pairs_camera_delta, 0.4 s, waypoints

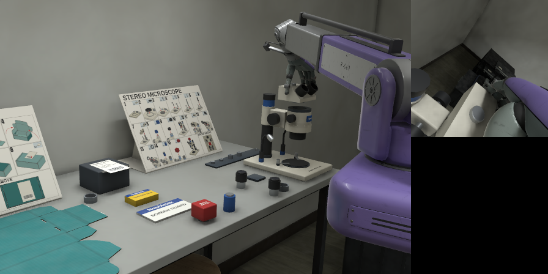R 324 -169 1641, -4 97 24, 67 -15 72, 93, tips 15 -11 121, 22 110 114, 4 107 122, -12 108 118, -28 101 98. Base. Camera 530, 3 -97 -24

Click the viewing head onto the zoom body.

position x=+12 y=+9 z=+11 rotation rx=+0.3 ry=+0.1 rz=-0.2 grip=-2 thumb thumb_x=-5 thumb_y=+24 thumb_z=+1 index index_x=+1 index_y=-9 index_z=+3 middle middle_x=+1 middle_y=-14 middle_z=+2 ring ring_x=+1 ring_y=-6 ring_z=+2 little little_x=+0 little_y=-2 little_z=+1 | base forward=+0 left=+0 turn_left=+0.0
